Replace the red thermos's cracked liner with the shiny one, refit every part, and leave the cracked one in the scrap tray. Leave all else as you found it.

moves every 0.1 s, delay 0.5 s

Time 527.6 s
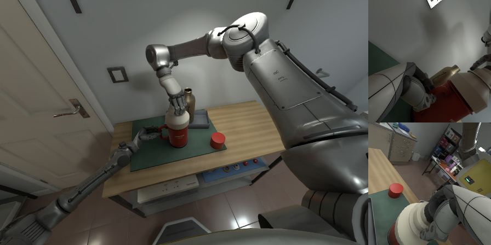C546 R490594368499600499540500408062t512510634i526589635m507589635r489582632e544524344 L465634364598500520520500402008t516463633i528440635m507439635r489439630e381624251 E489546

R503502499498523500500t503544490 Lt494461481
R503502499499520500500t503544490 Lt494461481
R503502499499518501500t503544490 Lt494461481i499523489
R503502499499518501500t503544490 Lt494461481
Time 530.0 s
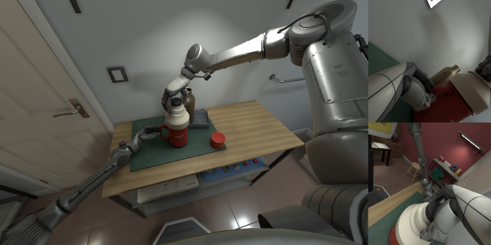C546 R490594368499600498411499454062t512510634i526588635m508589635r489583632e580517339 L464634364598500520520500402008t517462633i525438636m507437635r489437631e381625251 E489546

Rt500507500i499496500m500497500r500499500 Lt498494498i499504499m500502499r500501500
R501499500501500500500t500499500i500501500m500501500r500500499 Lt500501500i500499500m500499500r500499500
Rr500501500
Rt500500499i500501500m500501500r500501500 Li500499500m500499500r500499500
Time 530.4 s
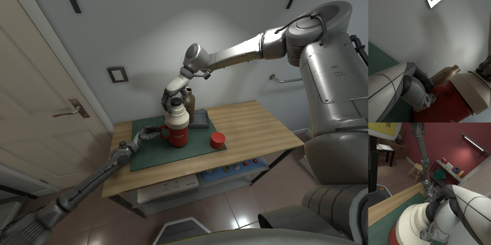C546 R490594368500600498413499451062t512510634i525588635m507589635r489581631e579517339 L464634364598500520520500402008t517462633i525438635m507438635r489438631e380624251 E489546

R500496500i499501500m500501500r500502500 Lt500500499r500499500
R500491499t500497500i499503500m500503500r500504500 Lt500503499i500497499m500496499r500496500
R500480499t499494500i499507500m500507500r500510500 Lt499507500i500492499m500493500r500492500
R502473496t499493501i500511500m500509500r500515500 Lt498510501i500490500m500491500r500491500
R508476489t499494500i500511500m499511500r500516500 Lt499506501i500493500
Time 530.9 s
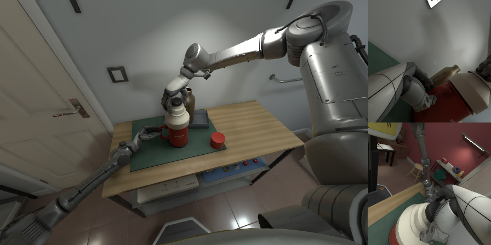C546 R490594368500600499413499450066t511507634i526589635m507590635r489582631e579517339 L464634364598500520520500402012t516464634i525436636m507436636r489436631e380624251 E489546

R515483480t499494500i500510500m499511500r500514500
R525491468t499495500i500507500m500509500r500510500 Lt500499500
R533498461i500503500m500504500r500506500
R538509465
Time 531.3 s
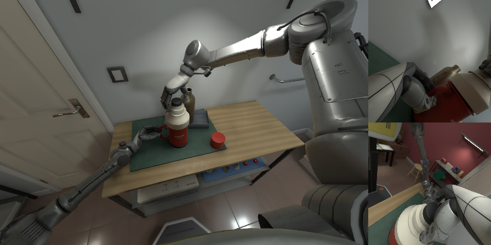C546 R490588368500600499413499451076t511503633i525595635m507595636r489589631e580513337 L464634364598500520520500402021t516469633i525431635m507431635r489431631e380624251 E489546

R539520475
R537532490
R535540503e519519497
R534543509500501499500
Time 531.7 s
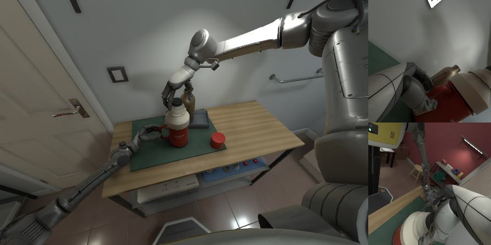C546 R498582358500600500413500451096t510495634i525608635m506608636r489606632e593508330 L464634364598500520520500402030t515473634i525427635m507426635r488426631e380624251 E489546

R533543510
R532542509
R533542509
R533542509
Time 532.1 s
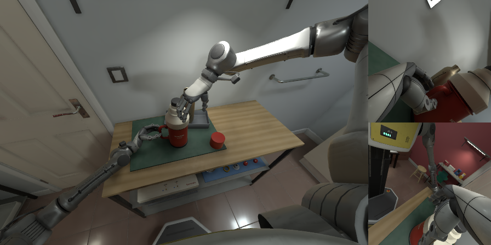C546 R514593350499600499413499451097t509495634i525607636m506608636r489608631e605514326 L464634364598500520520500402030t515472634i525427635m507426635r488426631e380624252 E489546

R532542509501500500500
R532542510
R531540509
R526534507
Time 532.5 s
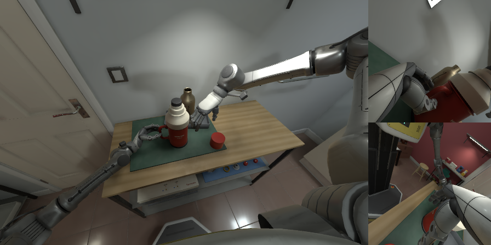C546 R527609354500600499413500451097t509495634i525607636m506608636r489608631e610522325 L464634364598500520520500402030t515472634i525427635m507426635r488426631e380624251 E489546

R519525505
R509512502
hold
R499499499
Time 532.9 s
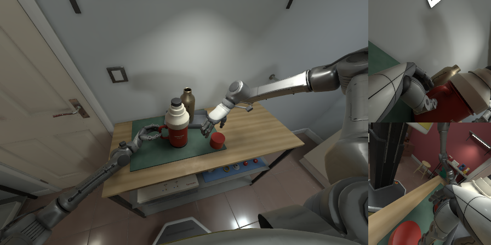C546 R543631359499600500413499451097t509495634i525607636m506608636r489608631e615536324 L464634364598500520520500402030t515472634i525427635m507426635r488426631e380624251 E489546

hold
hold
hold
R499498499 L499499499
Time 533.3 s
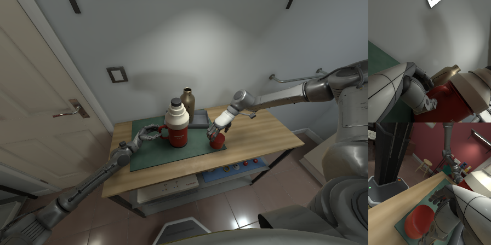C546 R550640361499600500413499451097t509495634i525607636m506608636r489608631e616540324 L464634364598500520520500402030t515472634i525427635m507426635r488426631e380624251 E489546

hold
hold
R499499499
L500498499
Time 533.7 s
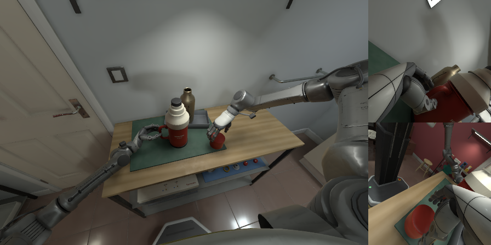C546 R550640361500600500413500451097t509495634i525607636m506608636r489608631e616540324 L464634364598500520520500402030t515472634i525427635m507426635r488426631e380624251 E489546

Rt500501500
R500503498t501504500i500496500m500497500r500496500e496499503
R501510497t501505500i500495500m500496500e496505504
R501517498t501504500m500496500r500496500
R501522498t501505500i500496500m500496500r500495500
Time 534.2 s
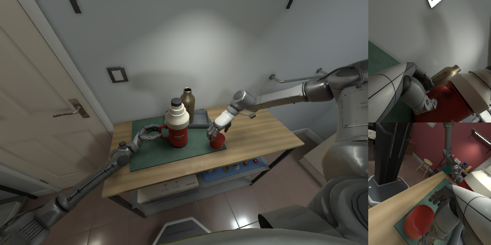C546 R550640362500600500413500451097t509495634i525607636m506608636r489608631e616540324 L464634364598500520520500402030t515472634i525427635m507426635r488426631e379623252 E489546

R500520498t501505500i500496500m500496500
R499513499t501505500i500496500m500495500r500495500
R500506499t501505500i500496500m500495500r500495500
R499502499t500501500i500496500m500495500r500495500
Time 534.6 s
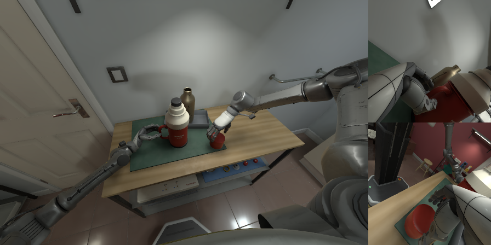C546 R550643361500600500413500451089t510499634i525603636m506605636r489604631e615542325 L464634364598500520520500402030t515472634i525427635m507426635r488426631e379623252 E489546

Rt500502500i500499500m500499500r500496500
Rt501521500i499490501m500495500
Rt503538495i499481500m500491499
Rt504548491i499475498m500487498
